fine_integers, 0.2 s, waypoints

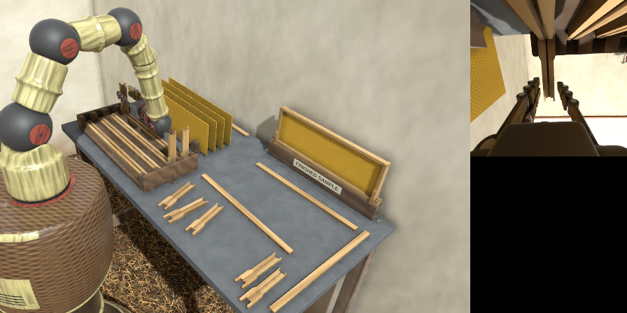R 679 32 136, 63 78 0, -78 63 0, 40. Base. Camera -699 -638 895, 81 11 -58, 19 -98 8
67882,3240,13558,-6907,14537,6982,4006,0,0,0

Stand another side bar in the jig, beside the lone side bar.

65949,825,16588,-6915,14524,6984,4008,8,1,-4
